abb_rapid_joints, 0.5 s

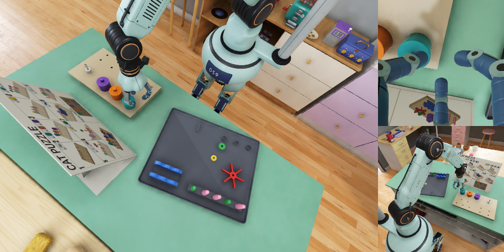R joints 19 32 102 4 38 -94, 458 -168 106, 0 0 -100, 31 95 0, 37, tips 0 -26 146, 23 14 146, -23 14 147. Torso joints 274. Base. Camera 697 154 688, -41 -13 -90, -57 81 14
MoveAbsJ [19.3,31.9,102.0,4.1,38.5,-94.3], vmax, fine, tool0;
g_MoveTo 37.0;
Set_thumb [0.0,-26.5,146.4];
Set_index [23.1,13.6,146.4];
Set_middle [-22.5,13.5,146.9];
Set_torso [273.8];
Set_base [0.0,0.0,0.0];

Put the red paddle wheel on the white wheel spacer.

MoveAbsJ [5.4,28.8,108.1,1.6,34.9,-77.7], vmax, fine, tool0;
g_MoveTo 37.2;
Set_thumb [0.0,-26.0,146.5];
Set_index [22.7,13.2,146.4];
Set_middle [-22.6,13.7,146.9];
